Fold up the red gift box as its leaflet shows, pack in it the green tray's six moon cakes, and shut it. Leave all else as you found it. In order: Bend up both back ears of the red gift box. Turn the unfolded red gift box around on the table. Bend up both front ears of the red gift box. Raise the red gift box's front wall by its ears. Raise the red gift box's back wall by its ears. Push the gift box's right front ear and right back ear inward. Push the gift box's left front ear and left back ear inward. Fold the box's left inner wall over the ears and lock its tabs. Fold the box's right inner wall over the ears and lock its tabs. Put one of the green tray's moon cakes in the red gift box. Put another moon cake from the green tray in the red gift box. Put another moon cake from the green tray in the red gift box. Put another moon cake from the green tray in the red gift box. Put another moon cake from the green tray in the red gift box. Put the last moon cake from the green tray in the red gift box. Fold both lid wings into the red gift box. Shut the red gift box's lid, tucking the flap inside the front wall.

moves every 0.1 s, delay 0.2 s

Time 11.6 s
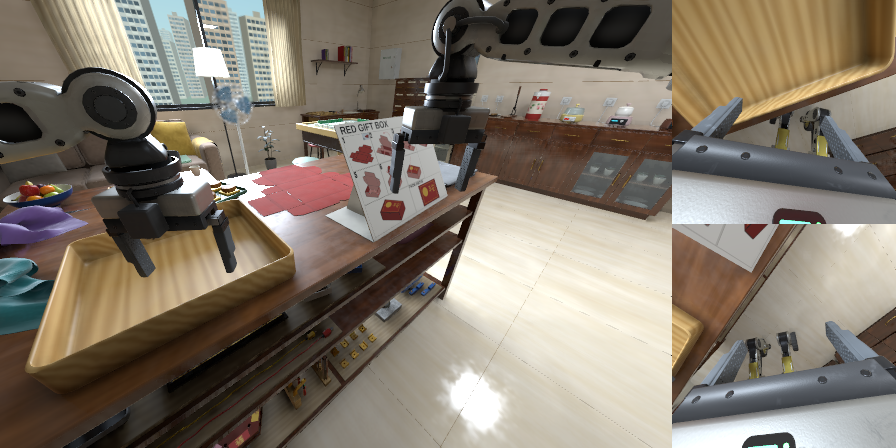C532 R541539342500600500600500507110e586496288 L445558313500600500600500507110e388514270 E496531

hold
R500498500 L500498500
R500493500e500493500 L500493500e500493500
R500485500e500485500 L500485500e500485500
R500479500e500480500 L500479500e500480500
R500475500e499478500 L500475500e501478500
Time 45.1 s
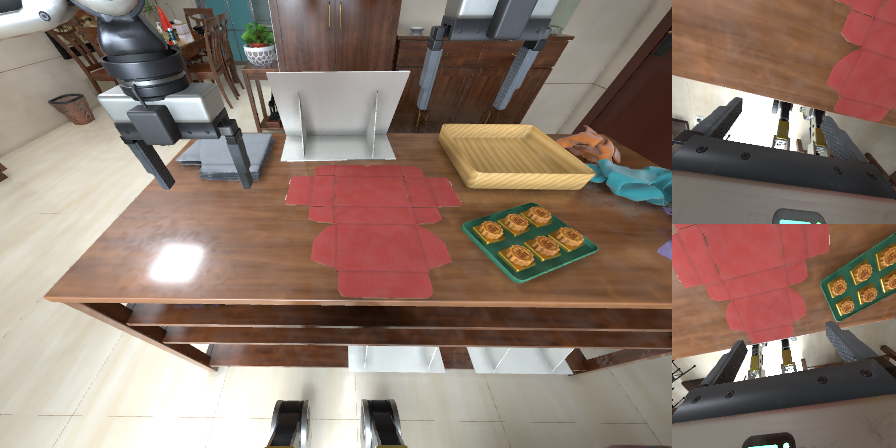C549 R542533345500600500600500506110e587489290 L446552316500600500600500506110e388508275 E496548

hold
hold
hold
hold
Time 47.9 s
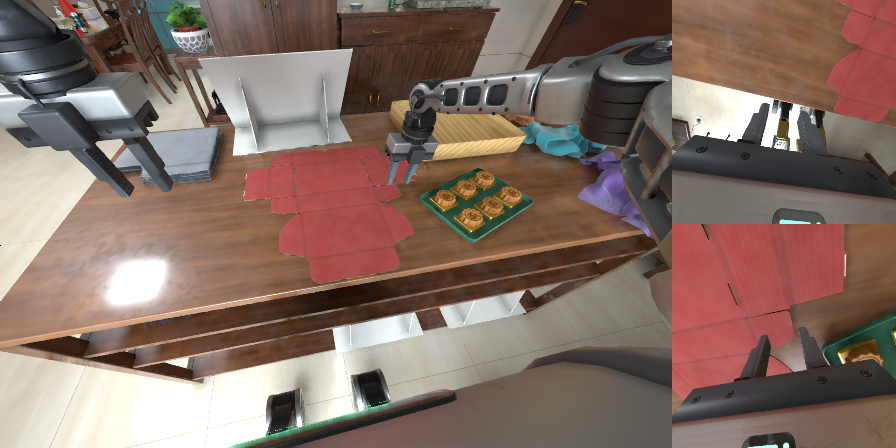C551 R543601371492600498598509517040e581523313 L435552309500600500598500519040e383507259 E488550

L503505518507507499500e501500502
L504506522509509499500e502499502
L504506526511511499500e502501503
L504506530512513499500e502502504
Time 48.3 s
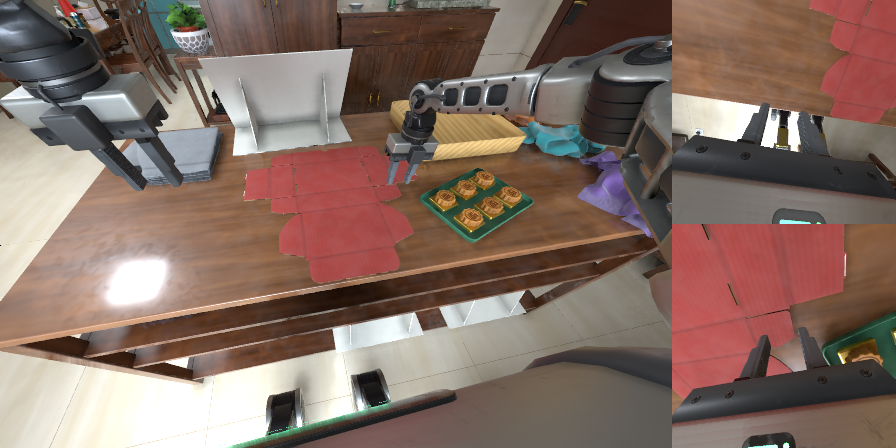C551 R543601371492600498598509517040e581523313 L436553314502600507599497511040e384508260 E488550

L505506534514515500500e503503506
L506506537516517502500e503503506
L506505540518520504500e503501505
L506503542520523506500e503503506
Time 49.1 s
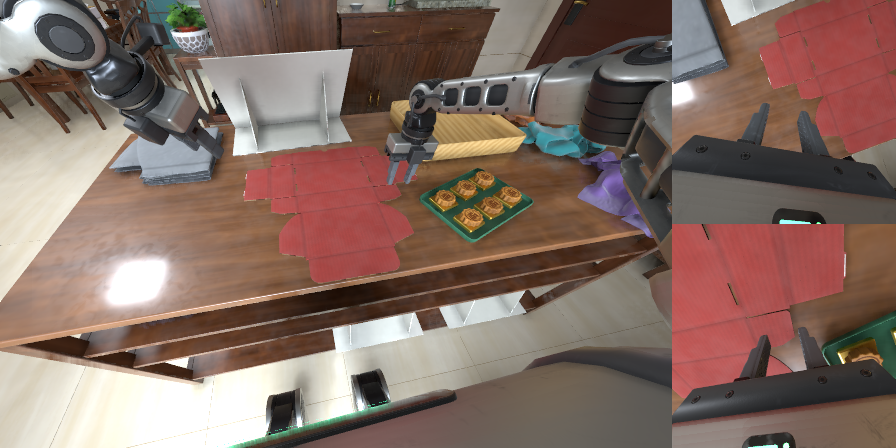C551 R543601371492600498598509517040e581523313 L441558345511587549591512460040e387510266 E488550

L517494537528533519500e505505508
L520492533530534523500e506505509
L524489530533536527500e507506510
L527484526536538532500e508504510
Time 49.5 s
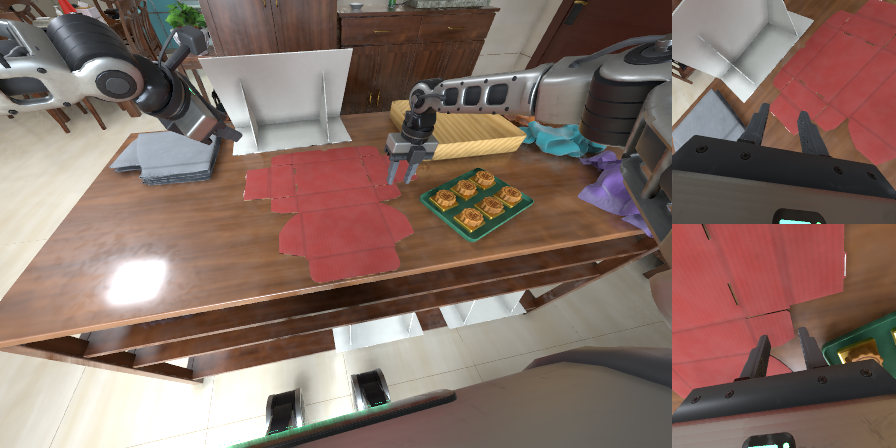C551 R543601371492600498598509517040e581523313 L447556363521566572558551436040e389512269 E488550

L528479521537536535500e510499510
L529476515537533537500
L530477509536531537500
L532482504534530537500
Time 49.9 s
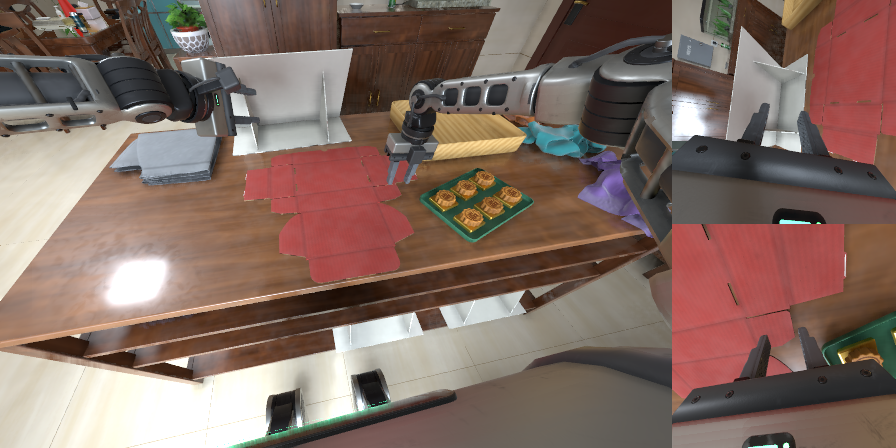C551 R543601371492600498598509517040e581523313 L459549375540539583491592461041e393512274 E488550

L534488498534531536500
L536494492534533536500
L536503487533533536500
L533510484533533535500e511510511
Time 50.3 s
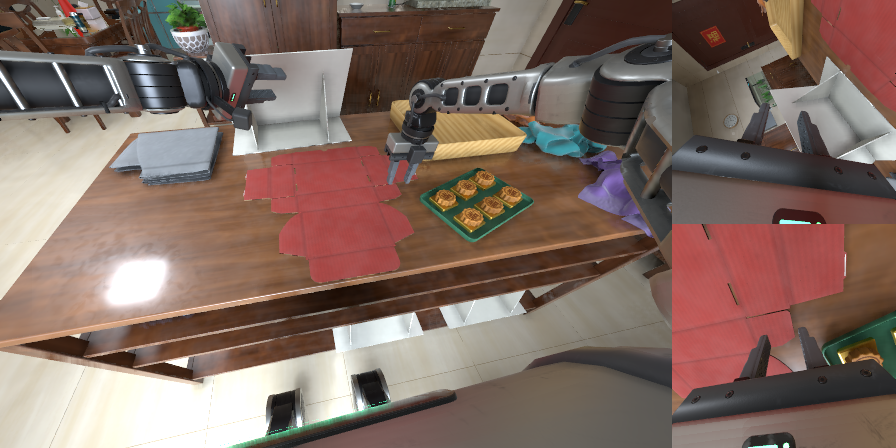C551 R543600371492600498598509517040e581523313 L473541377562525575438574527041e398511278 E488550

L528517482531533534500e510513510
L520524482530532533500
L513530483528532533500
L507534484526532532500e511511508
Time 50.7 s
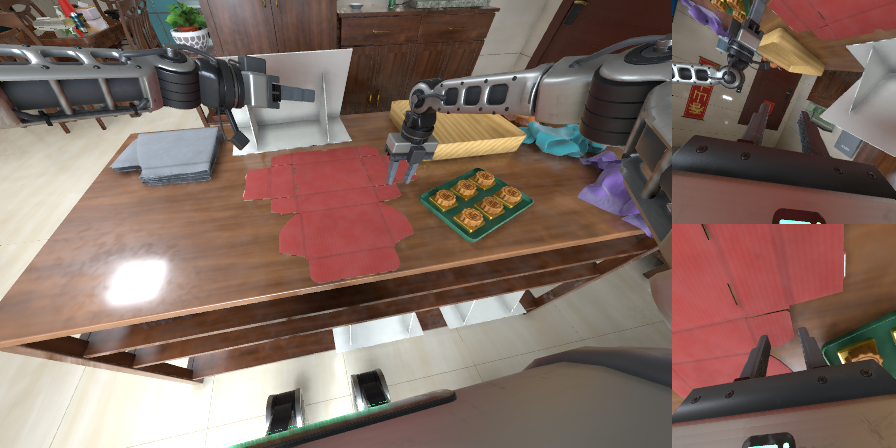C551 R543601371492600498598509517040e581523313 L487545370580531551443511582040e403515283 E488550

L500536486524531531500e511514509
L493537489521529530500e510513507
L488536492518528528500e511513507
L484535494516527527500e511514507
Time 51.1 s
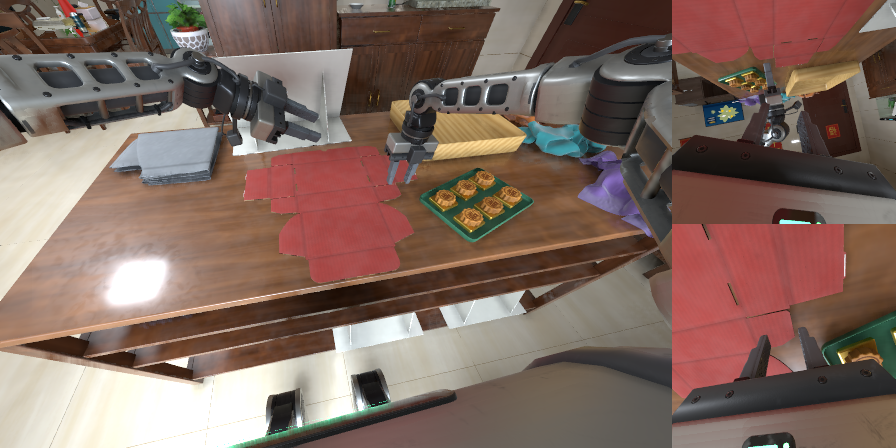C551 R543601371492600498598509517040e581523313 L490560363579554529495458591040e408520287 E488550

L480534494513526526500e511513507
L477532496510524524500e509512504
L476528497508522522500e509511505
Re501502500 L475525497506520521500e508511504
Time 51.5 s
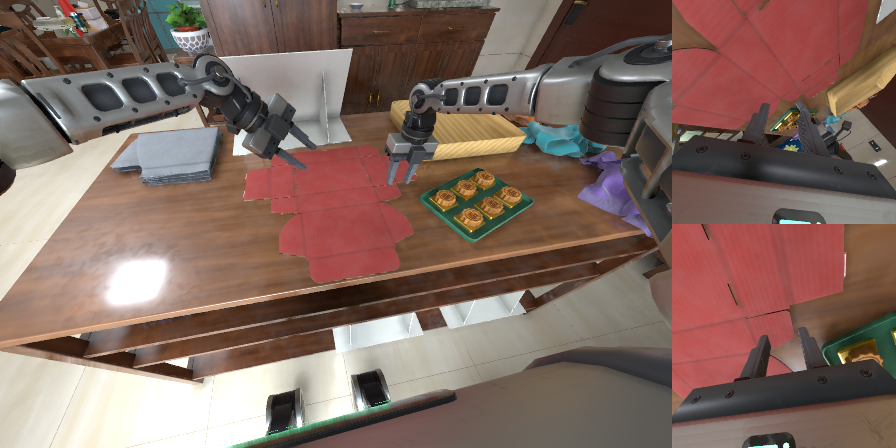C551 R543601371492600498598509517040e581523313 L483576360561578516550447568040e413526289 E488550

L475522497504518519500e508509504
Re500498500 L475518498502516517500e508508504
L477516498501514516500e507509502
L480513498500512514500e507508501
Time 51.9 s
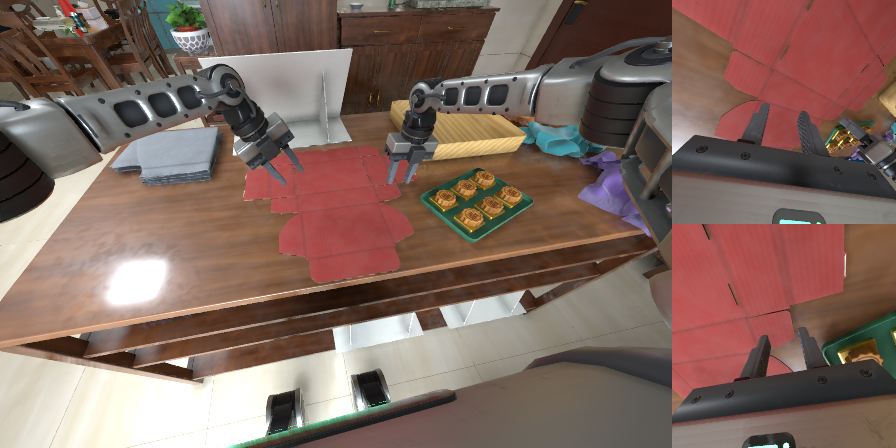C551 R543600371492600498598509517040e581523313 L473586358538592509582462542040e416530291 E488550

L481512497499510512500e506508502
L484508498499508510500e505505502
L487506498499507508500e503506500
L490504499499505506500
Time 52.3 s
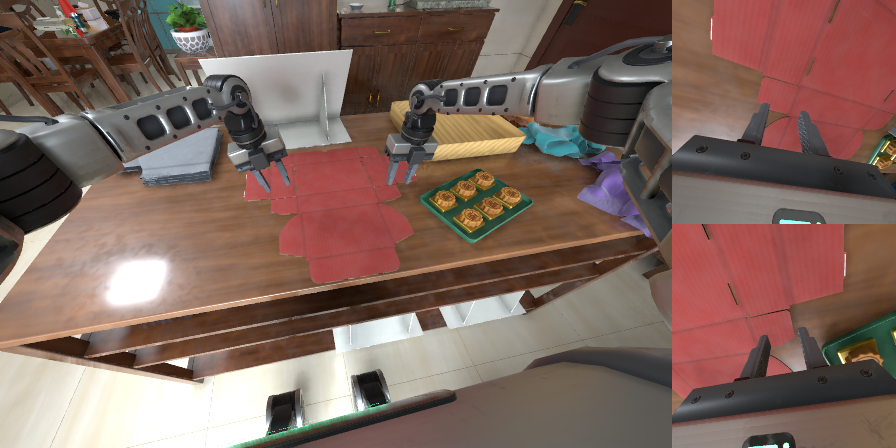C551 R543601371492600498598509517040e581523313 L463593358518598504595481525040e419535292 E488550

L493504499499503504500
hold
L499500500
hold
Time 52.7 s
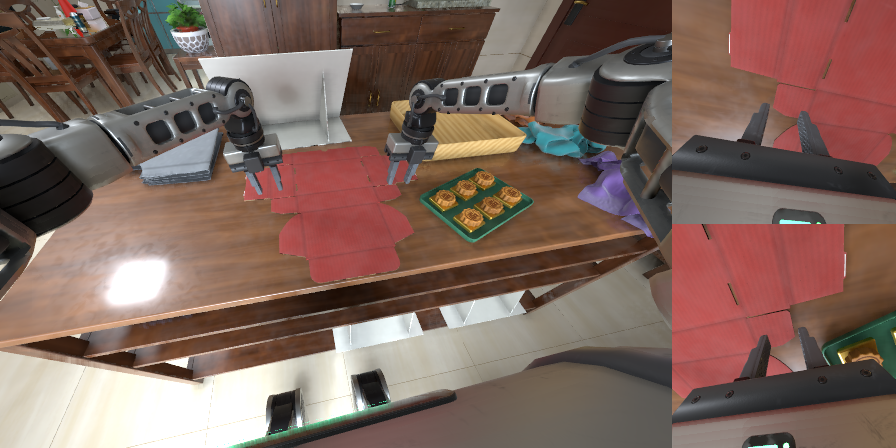C551 R543601371492600498598509517040e581523313 L459595357509600501598491517040e420536292 E488550

hold
R500502500 L500502500
R499511498 L501511498
R498519496 L502521497
R499515496 L503526496500500501500
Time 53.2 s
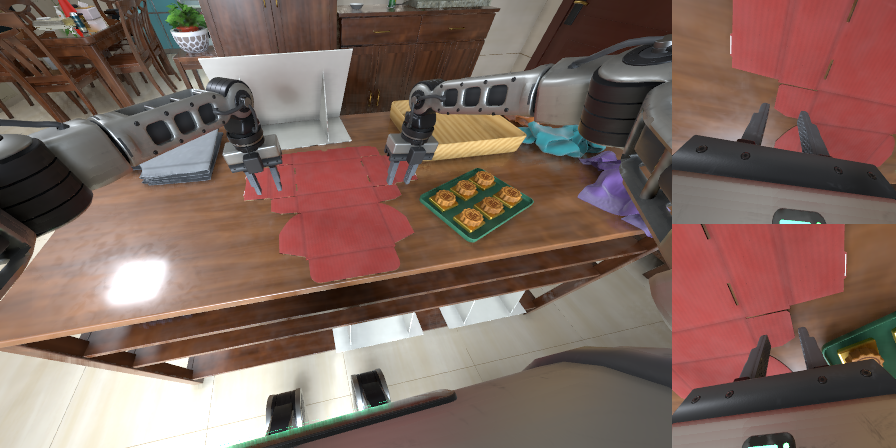C551 R543602371492600498598509517040e581523313 L458596357509600501598491517040e420536292 E488550

R500506498 L503525497
R500505500 L502520498
R500509500 L500514499
L500507499
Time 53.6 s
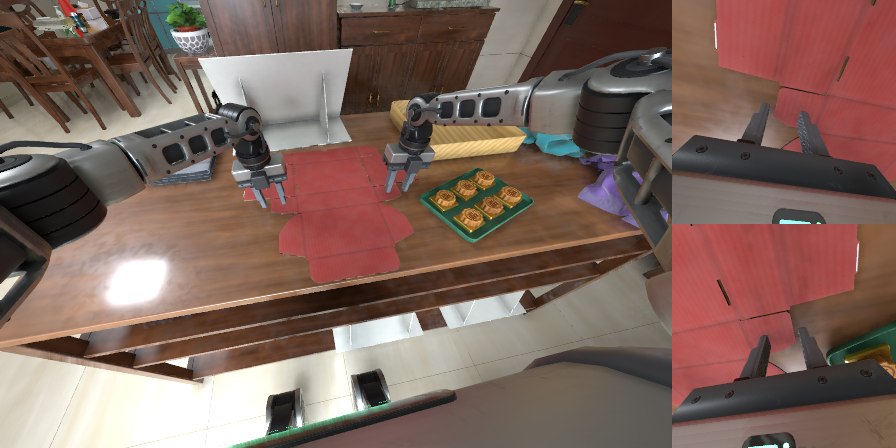C551 R543607370492600498598509517040e581526313 L459606355508600501598492517040e421541292 E488550

R500502500 L500502500
hold
hold
R498503500 L503502501
R496503499 L506503501
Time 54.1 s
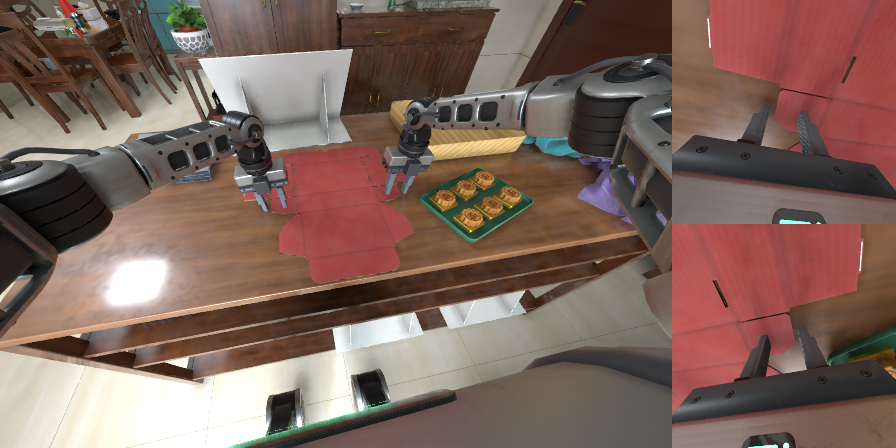C551 R543609370492600499598508517040e581527313 L459609355508600502598492517040e422542292 E488550

R494503498 L509503502
R492503498 L511503502
R493502499 L510502501
R494502499
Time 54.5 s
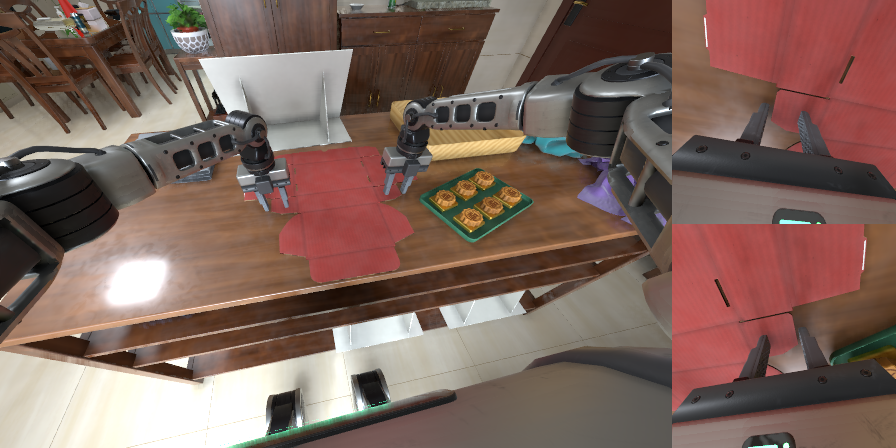C551 R542609370493600499598507517041e580527314 L461609356507600501598493518042e423542292 E488550

R496501499 L505500501
R496499499500499503500 L505499501501501497500
R497496499499499510500 L504496500502501490500
R497492499498500517500 L504492500503500483500
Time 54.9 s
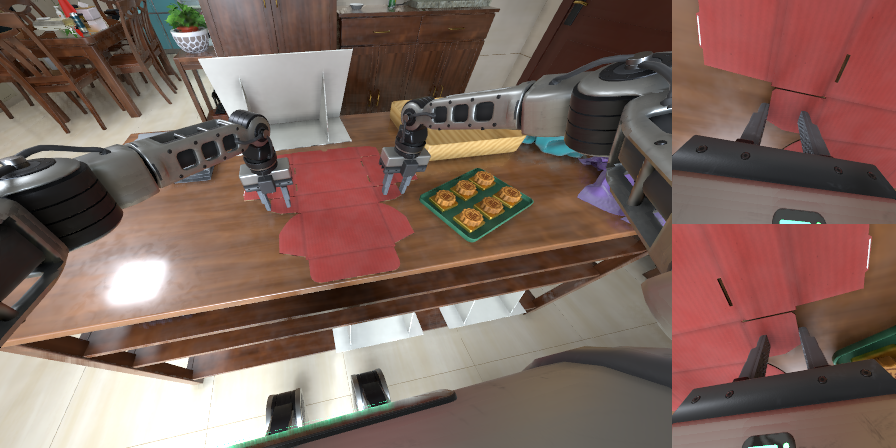C551 R541609370493600499598507517042e580527314 L462609356507600501598493518042e425542292 E488550

R497490499498501521500 L504489500504500479500
R496489500498501523500 L504488500505501477500
R494488500498500522500e518524489 L505488501504501477500
R493488499499500518500e515532489 L506488501504500479500
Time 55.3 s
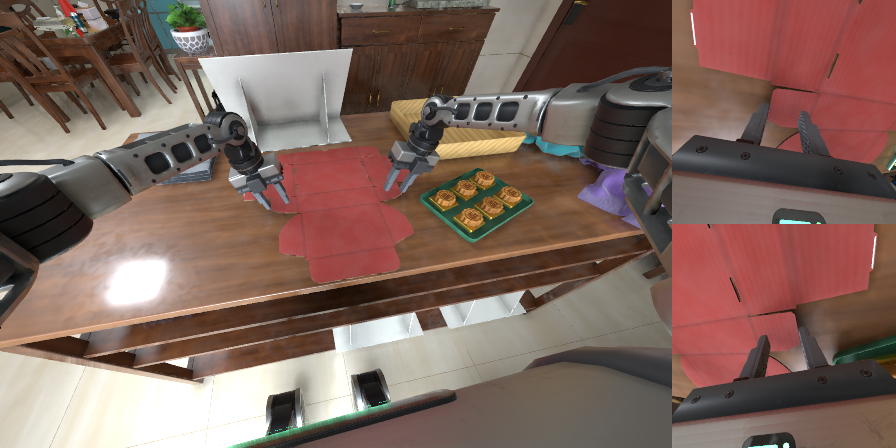C551 R541605370469595497594531516042e586529310 L462606356530595505594470517042e416544289 E488550

R492490498499500515500e510535488 L508488501504500481500
R489489498499500507500e502524494 L512487501502501491500
R485489497498499496500 L518488502499501506500
R478490496495496485500 L524488503496501518500
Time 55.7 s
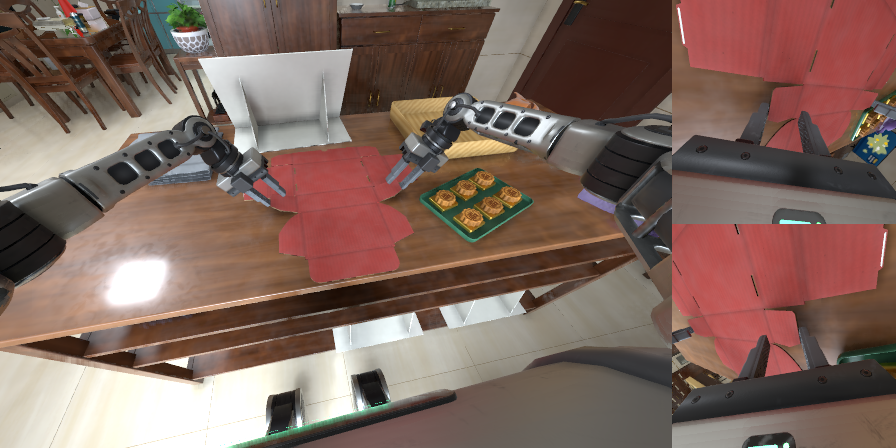C551 R541601370449586496585551515042e593541306 L462601356553584510583446515042e407549283 E488550

R473494496490494476488 L529492504495501524500
R474500496487494474500 L529499504496501522500
R477506496488495479500 L525506503497501515500
R481513497488497481500 L520513503497501511500
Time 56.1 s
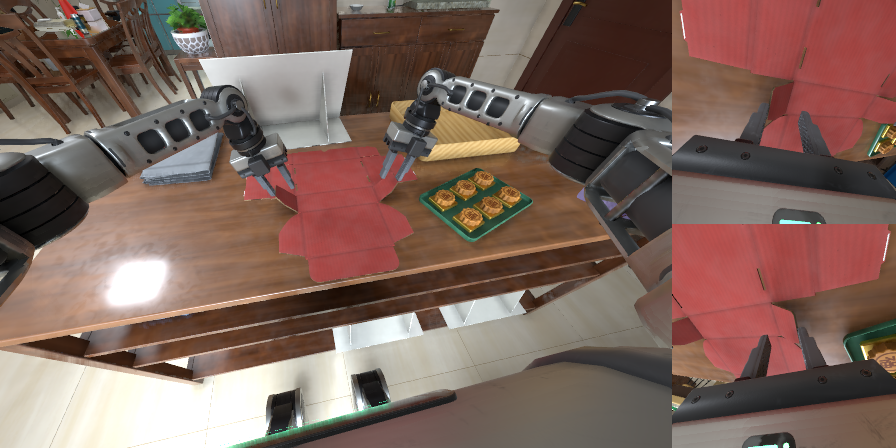C550 R535594370477596485596525515033e583537312 L468594358525597505595475517043e417540291 E488550

R484515498489498484476 L520515502497500509500
R486516498493498493500 L522515503498500508500
R491521499497498500491 L521517503498501505500
L516518502498501501500
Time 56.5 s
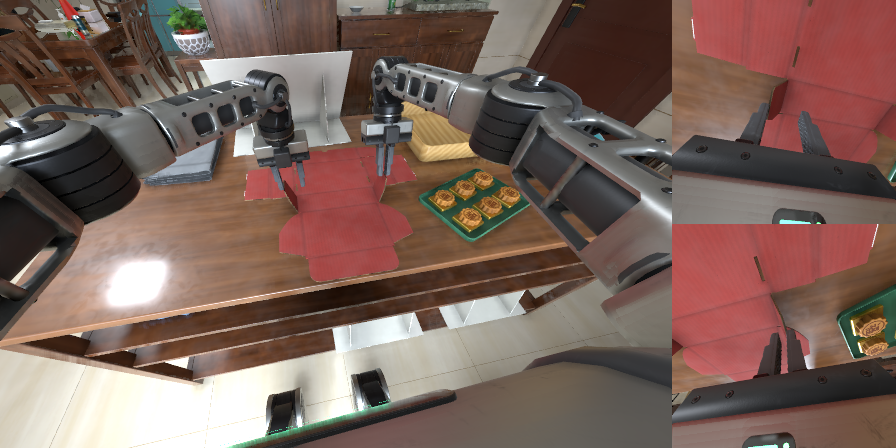C550 R530591369506596471599499516009e556533320 L474592360503600502598496518043e434534297 E488550

R501523501
hold
hold
hold
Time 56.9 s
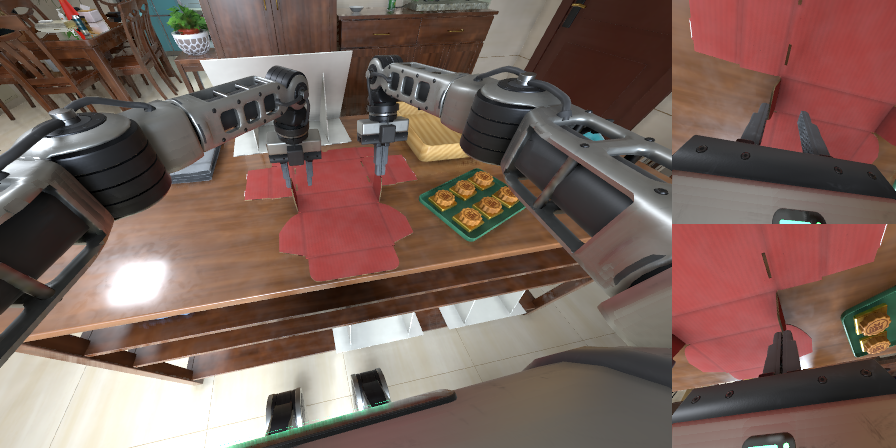C550 R529591369505596471599500517001e553533320 L477592360497600502598502517041e443533298 E488550

L490517497502500495500
L476513493506500492500
L469509491507500490500
R495523494499503500500 L470496489507500492500
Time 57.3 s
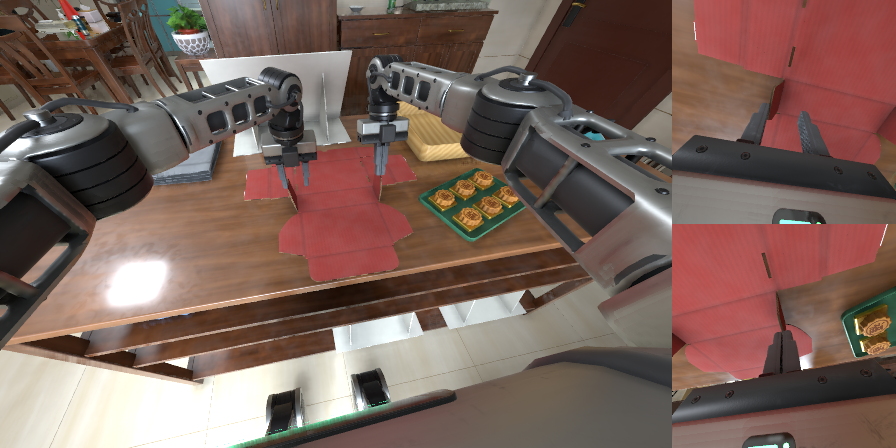C550 R529591369505595471599500517001e553533319 L473592359499600506598500517042e438533297 E488550

R487522482499509500500 L466481485505499496500
R480522470498513499500 L463476478502499499500
R478519462498516498500 L461480467500498500500
R471502463500517500500 L461487456498497500500
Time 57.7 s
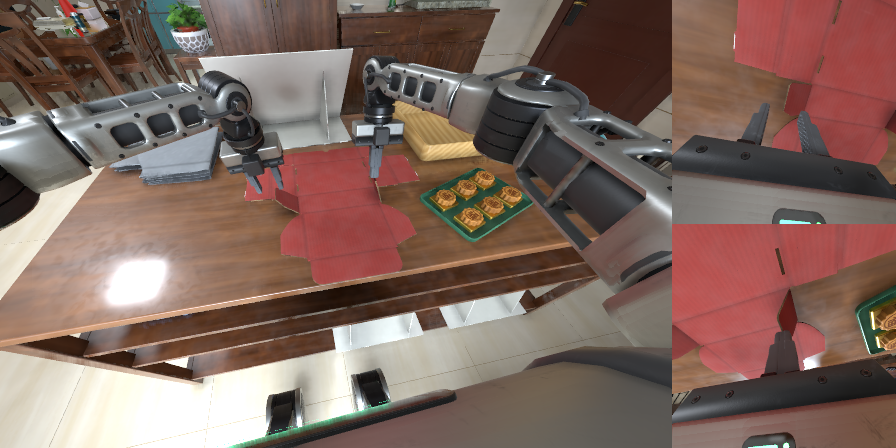C551 R524593363502595470600500509000e558533318 L459588351508599515598490517040e412533289 E488550

R467499463499518501500 L460494448496496499500
R466500465499518501500 L462500446495496499500
R466500465499519500500 L463503446495495500500
R466500466500520500500 L462503445495495500500
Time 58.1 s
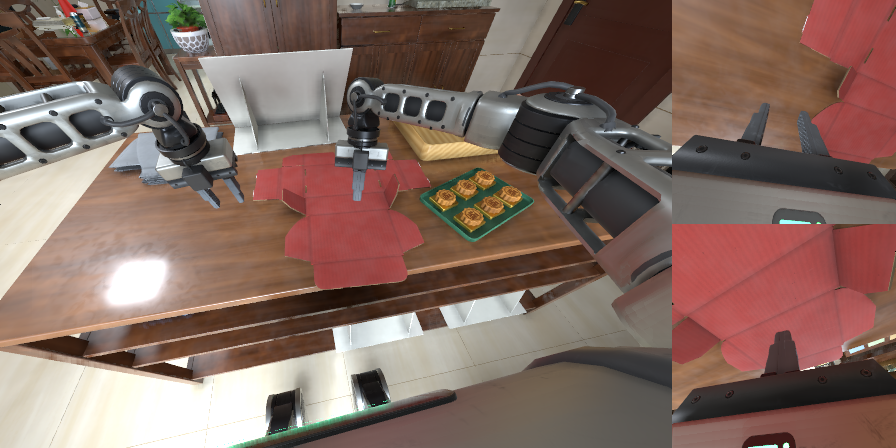C551 R511596347495595470599500483000e567536317 L442583332508599513597489522040e391530274 E488550

R465501467500520501500 L462503445495496499500
R464501468500521501500 L463503446494496499500
R464500469499524500500 L463502446494495500500
R464500471499526500500e489499502 L462502445495495500500
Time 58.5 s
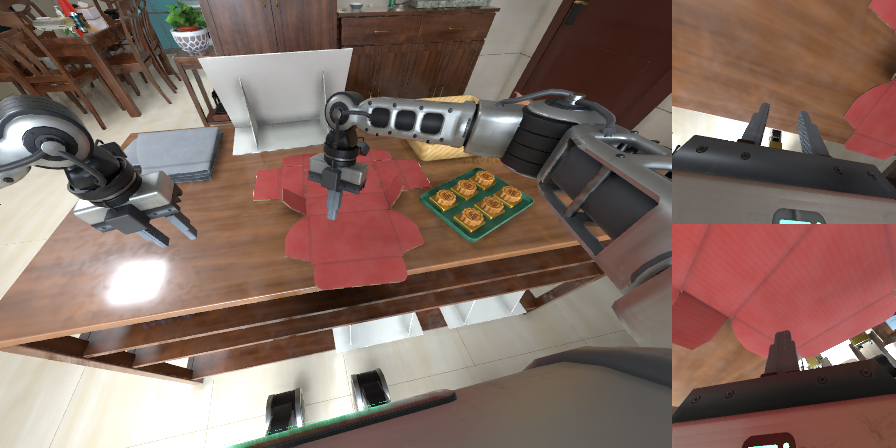C551 R496596333486595473589500455000e568537316 L425584308508599507595490529040e376530252 E488550

R465501475500526500500 L462503445495496499500
R468501480500526500500 L462503446495496499500
R472500486500527501500 L463502446495495500500
R475500492500527501500 L463502446495495500500
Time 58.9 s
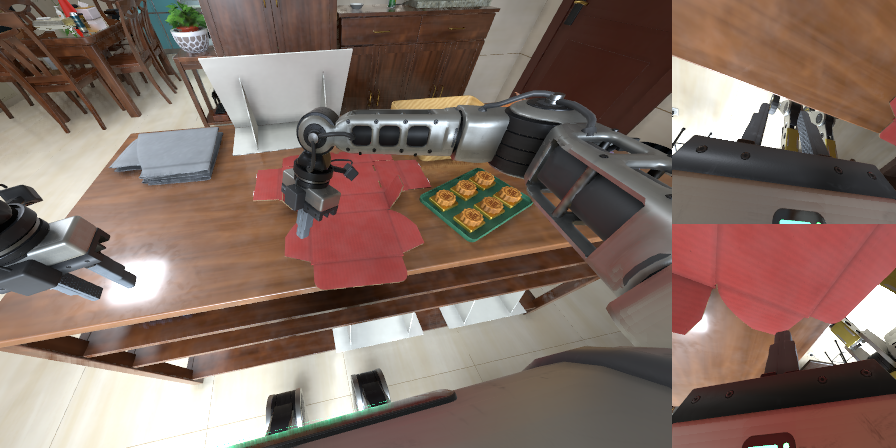C551 R480596321477595480566500425000e564538317 L409586285509600501593491536040e370529224 E488550

R479500497500527500500 L463502446495496499500
R481501501500527500500 L465503449495496499500e520496446
R484500506500527500500 L479502468e514500470
R487500510500526500500 L493501490
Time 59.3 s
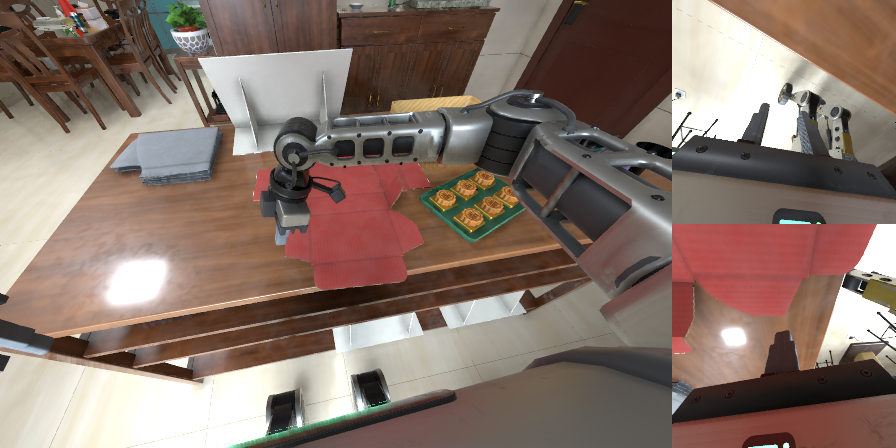C551 R470596318471595491531500405000e558537317 L393586261510599495590493543040e375526196 E488550

R489501515500527500500 L499500500
R489501517500527501500
R490500519500527501500
R491500521500526500500
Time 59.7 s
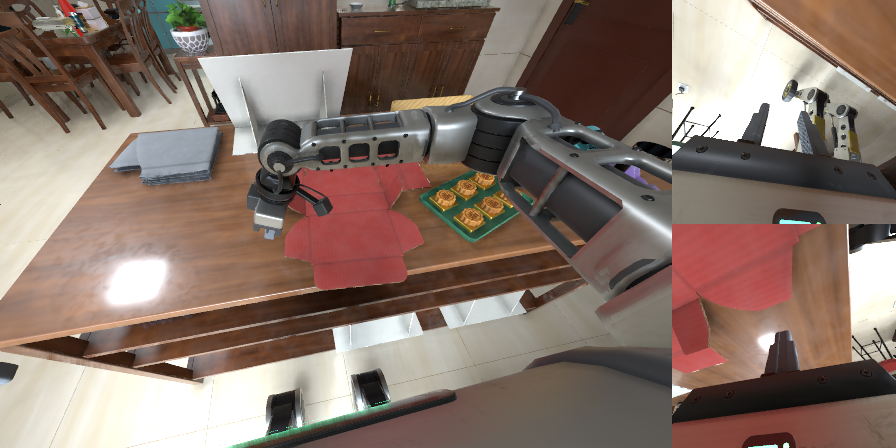C551 R464596323470595503491500400000e553537318 L389586256510599494589493544040e378526187 E488550

R491500522500526500500
R491500523500527500500
R490500524500527500500
R490500524500526500500
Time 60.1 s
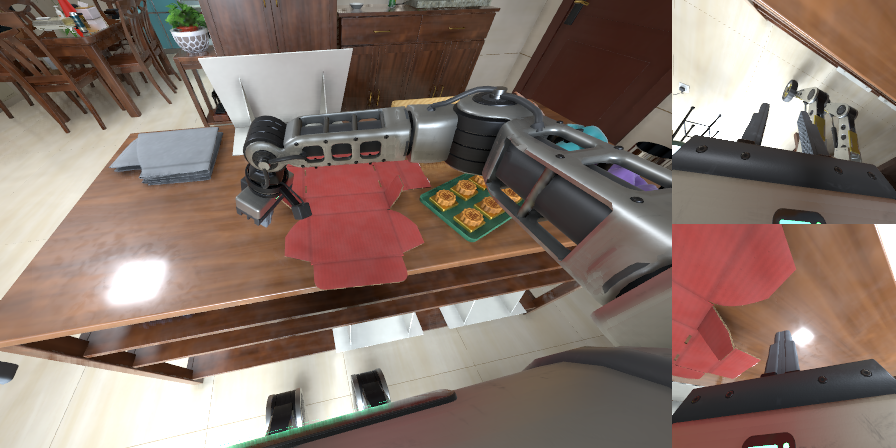C551 R460596332473595514453500412000e547536317 L389586256510599494589494544040e378526188 E488550

R490500524501526500500
R490500524501526500500
R491500523500526500500
R491500523500527500500
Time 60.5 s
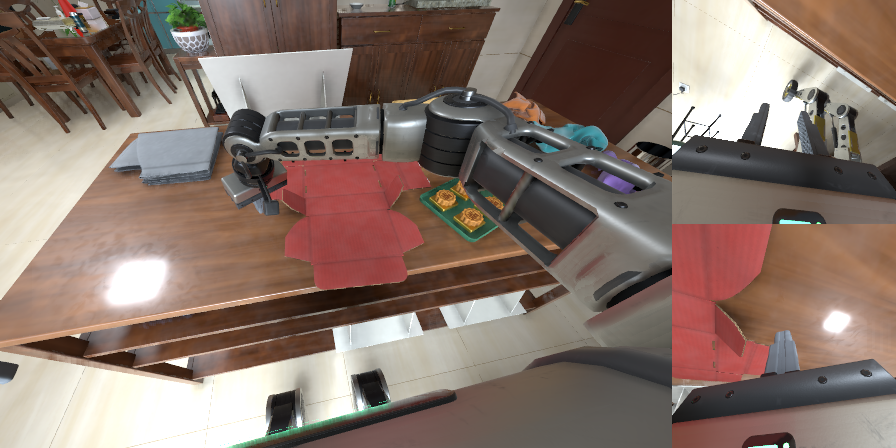C551 R455596343481595524422500438000e538536316 L389586256510599494589494544040e378526188 E488550

R492501522501527500500
R493502520501524500500
R497502513500515500500
R499501504500505500526
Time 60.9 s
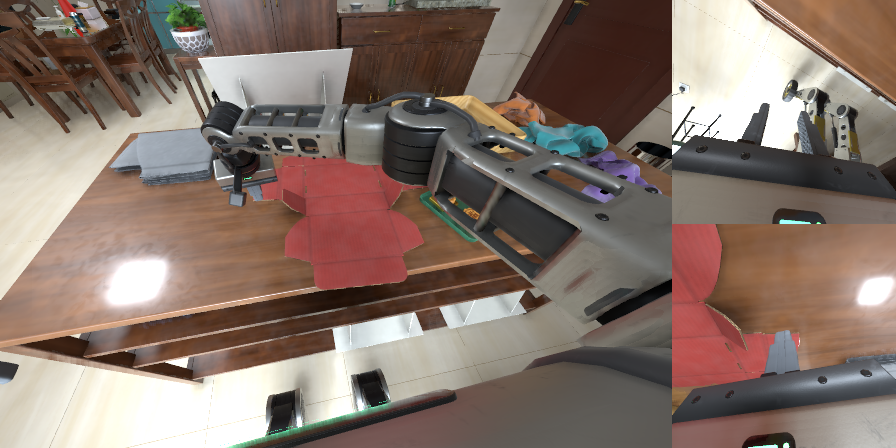C551 R452596353492595530403500474000e525536312 L389586256510599494589494544040e378526188 E488550

R500500501
R500500500
hold
hold
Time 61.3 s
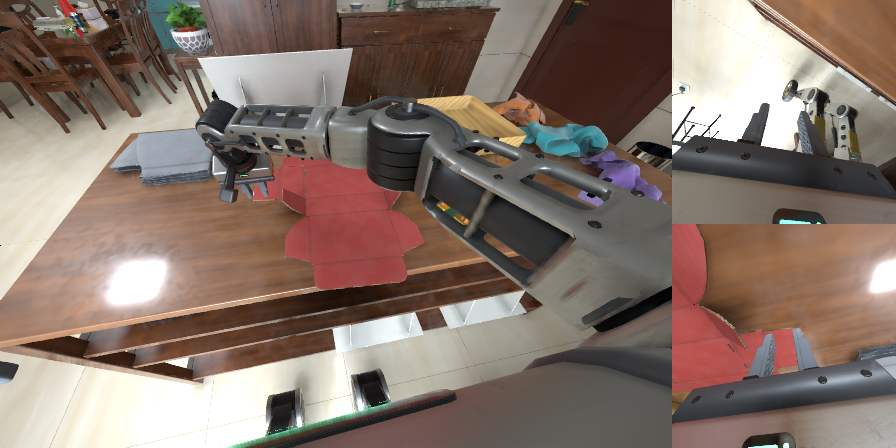C551 R451596355494595530402500482026e520536310 L389586256510599494589494544040e378526188 E488550

hold
R491487499498500498514
R482475497495500496500
R485473492494496496500
R504482491495486496500
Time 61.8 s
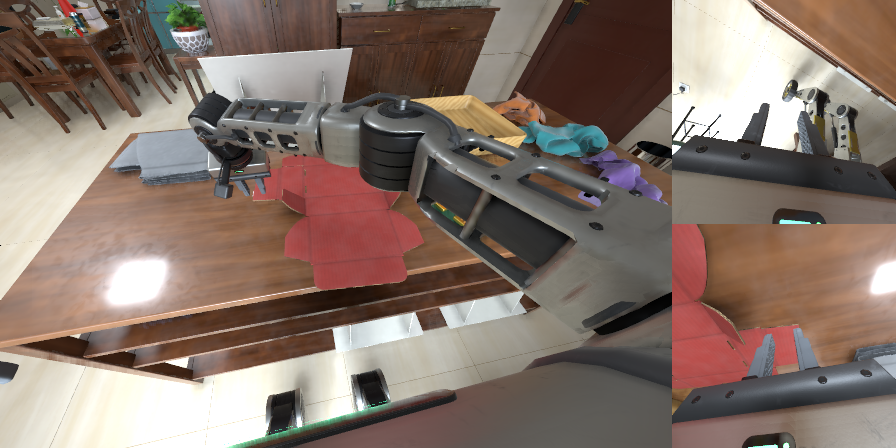C551 R448592355496596528402501482040e517535308 L389586256510599494589494544040e378526188 E488550

R520488492496478496500
R529491490496472496500
R537492484494463495500
R546493481492455494500
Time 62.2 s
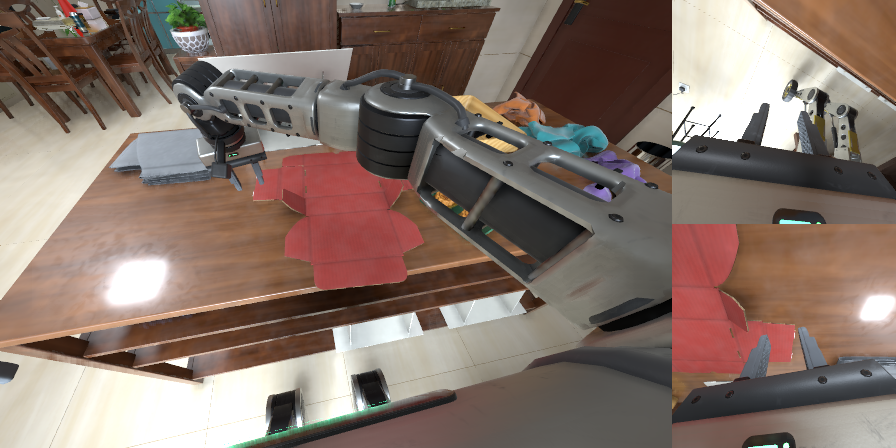C551 R452585351497598521409506459040e516530308 L389586256510599494589494544040e378526188 E488550

R551494480492452494500
R551495479492452494500
R550496478493451494500
R550498478495451495500 L506500505
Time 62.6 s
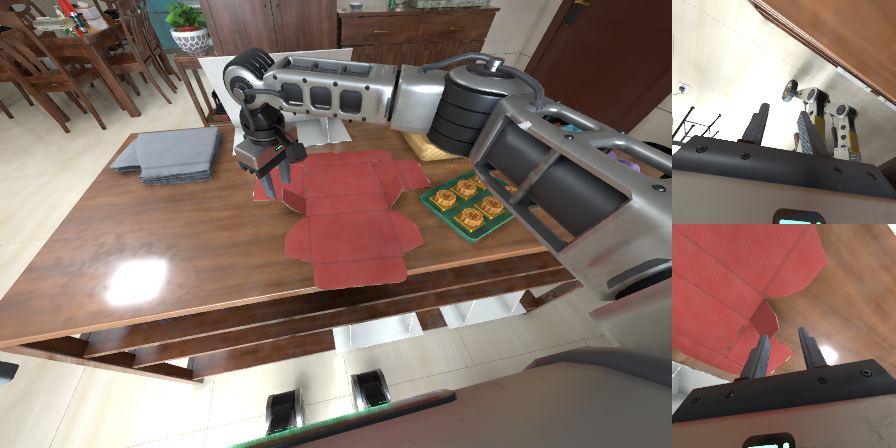C551 R471582343496600508454505411040e540529317 L389586256510599494589494544040e378526188 E488550

R550503478498451498500 L523499518
R549507478500451501500 L540498531
R549509477501450502500 L546497536
R549509476501450502500 L547497535
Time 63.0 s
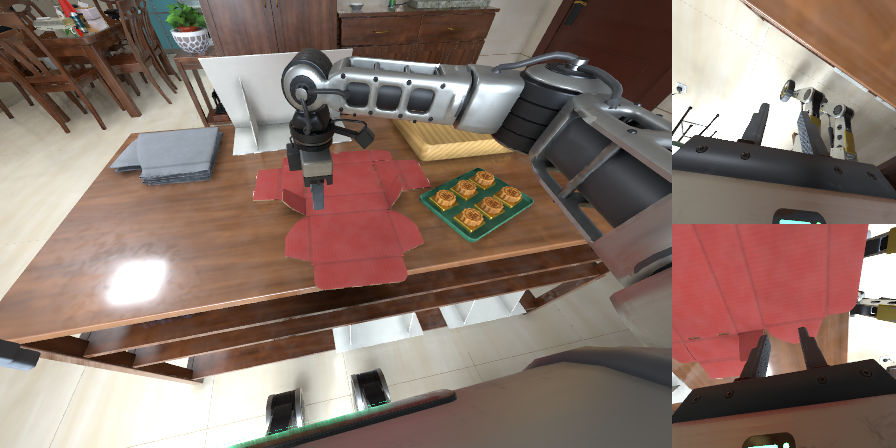C551 R493582333498600502526502404040e561529318 L396586261510599494589494544040e376526192 E488550

R550509476501451502500 L547497535
R548510478501451502500e551502475 L547498535
R544511479501451502500e545500473 L546499536e503502568
R538517480501454502500 L545503535501502500500
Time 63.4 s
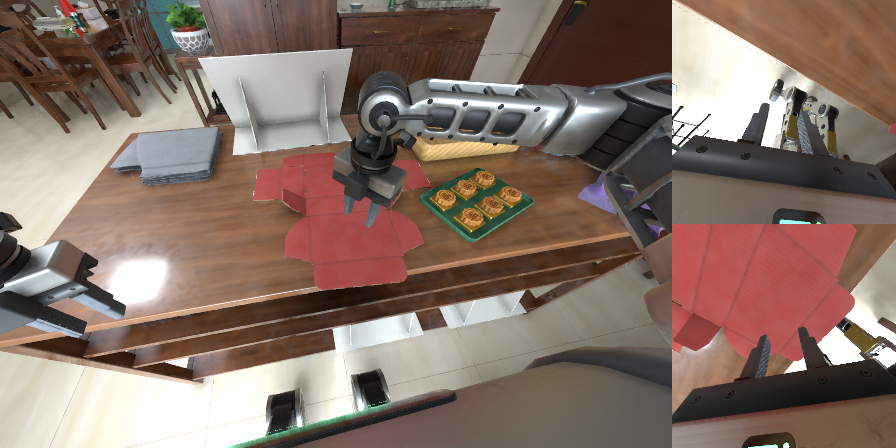C551 R514585323493600501585506447040e586532311 L417585277510599493590494544040e370529218 E488550

R531534482502460501500 L542515531503508500500
R523542485502469500500 L539527527505514500500
R512527490501483500500 L535535524507517500500
L528534520508516500500
